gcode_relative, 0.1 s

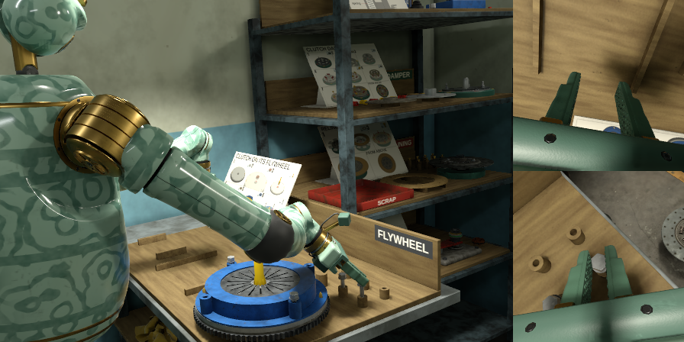R 599 -331 85, 48 -52 -71, -73 -68 0, 16. L 550 152 185, -1 0 -100, 30 95 0, 40. Base. Camera -384 -945 577, 72 67 -19, 67 -74 -7

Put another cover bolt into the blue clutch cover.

T1 G91 G1 X0.4 Y-0.4 Z12.4 A0.0 B0.0 C0.0 S0.1
